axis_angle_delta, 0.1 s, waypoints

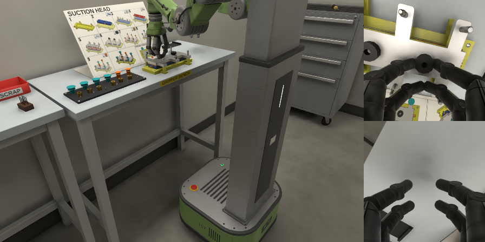R 444 -223 955, 0 0 -100, -64 77 0, 33, tips 19 -24 147, 18 25 147, -18 24 147, -18 -24 147. L 391 102 923, 0 0 -100, -20 98 0, 20, tips 19 18 146, 18 -19 146, -18 -6 142, -18 6 142. Base. Camera -509 877 1258, 60 -62 -51, -72 -69 -2

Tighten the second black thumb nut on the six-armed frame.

right position: 0.0 0.1 -0.1; gripper: 3.4; index: 0.0 0.0 0.0; middle: 0.0 0.0 0.0; ring: 0.0 0.0 0.0
left position: -0.2 -1.2 0.0; rotation: -0.01 0.01 -1.00 40.2; gripper: 0.6; thumb: 0.0 -1.6 -0.6; index: 0.0 2.4 -1.0; middle: 0.0 1.0 -0.5; ring: 0.0 -1.0 -0.5
base: 0.0 -0.1 0.0
